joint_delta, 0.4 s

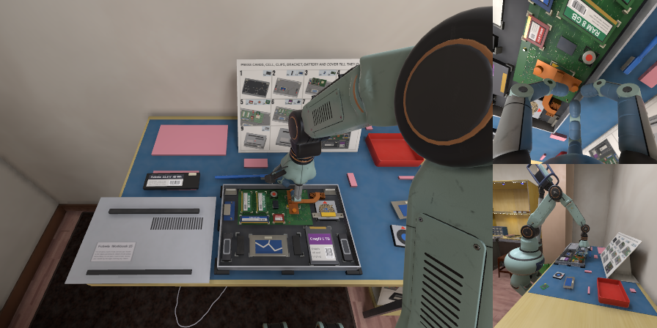R joints -9 23 111 -3 37 12, 431 74 44, 0 0 -100, 100 -1 0, 21, tips 0 -19 133, 16 9 133, -16 9 133. Torso joints 230. Base. Head 0 52. Camera 50 210 648, 62 0 -79, 0 -100 0

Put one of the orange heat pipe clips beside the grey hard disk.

R502516503499481500499t500501500i500500500m500499500 B500500500
